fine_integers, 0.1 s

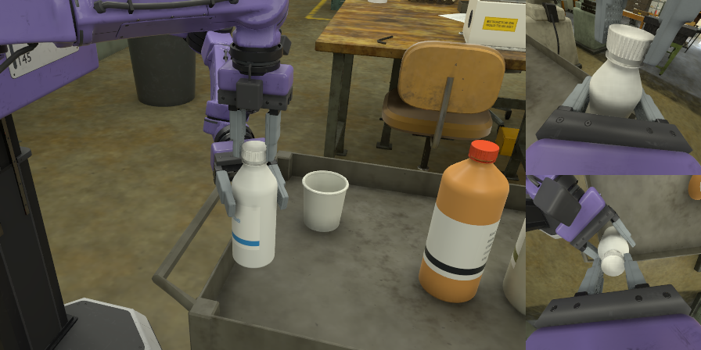R 580 -150 1059, 0 0 -100, 100 5 0, 38. L 587 -160 974, 52 -82 -25, -85 -53 1, 72. Camera 753 -760 1377, -22 84 -50, 96 27 2
58000,-15000,105945,-21698,-22707,-36,3838,58680,-15976,97378,18446,-10080,14190,7172

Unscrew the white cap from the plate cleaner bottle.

57872,-14863,106008,-13988,-28113,110,2858,58690,-15982,97486,18452,-10171,14237,6148
